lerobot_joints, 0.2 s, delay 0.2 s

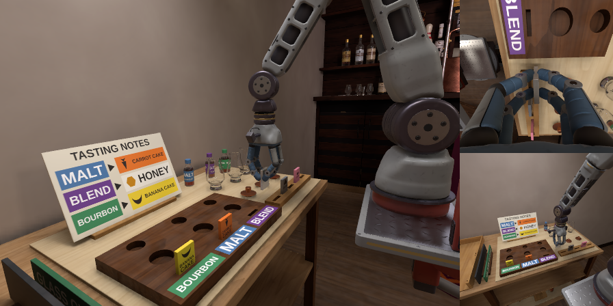R joints -13 13 135 -1 32 16, 650 84 111, 0 -1 -100, 100 -4 0, 2, tips 18 -9 146, 18 9 147, -18 9 146, -18 -9 146. Torso joints 378. Base. Camera 361 754 336, 51 -84 -21, -86 -51 -3
{"j1.pos": -13.5, "j2.pos": 12.9, "j3.pos": 135.4, "j4.pos": -0.8, "j5.pos": 31.5, "j6.pos": 16.2, "grip.pos": 2, "thumb_x.pos": 18.4, "thumb_y.pos": -9.2, "thumb_z.pos": 145.9, "index_x.pos": 18.4, "index_y.pos": 8.8, "index_z.pos": 146.5, "middle_x.pos": -18.4, "middle_y.pos": 9.2, "middle_z.pos": 146.1, "ring_x.pos": -18.4, "ring_y.pos": -8.8, "ring_z.pos": 146.1, "t1.pos": 377.5, "forward.pos": 0.0, "left.pos": 0.0, "turn_left.pos": 0.0}

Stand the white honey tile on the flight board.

{"j1.pos": -26.8, "j2.pos": 17.2, "j3.pos": 131.9, "j4.pos": 0.0, "j5.pos": 30.6, "j6.pos": 28.9, "grip.pos": 0, "thumb_x.pos": 18.4, "thumb_y.pos": 8.4, "thumb_z.pos": 137.1, "index_x.pos": 18.4, "index_y.pos": -16.4, "index_z.pos": 132.3, "middle_x.pos": -18.4, "middle_y.pos": -15.8, "middle_z.pos": 132.0, "ring_x.pos": -18.4, "ring_y.pos": 16.1, "ring_z.pos": 132.0, "t1.pos": 377.5, "forward.pos": 0.0, "left.pos": 0.0, "turn_left.pos": 0.0}
